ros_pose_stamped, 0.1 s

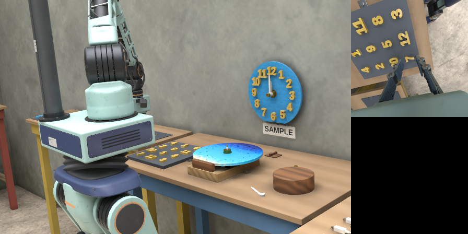R 337 340 62, 0 -1 -100, -100 -4 0, 41. Base. Camera -623 -1126 535, 60 77 -21, 77 -63 -8
pose: {position: {x: 0.3370, y: 0.3397, z: 0.0619}, orientation: {x: 0.722, y: -0.692, z: 0.001, w: 0.004}}
gripper: {position: 0.0410}
base: {forward: 0.0000, left: 0.0000, turn_left: 0.000}

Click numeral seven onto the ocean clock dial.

pose: {position: {x: 0.3372, y: 0.3402, z: 0.0509}, orientation: {x: 0.722, y: -0.692, z: 0.001, w: 0.004}}
base: {forward: -0.0001, left: -0.0002, turn_left: 0.000}
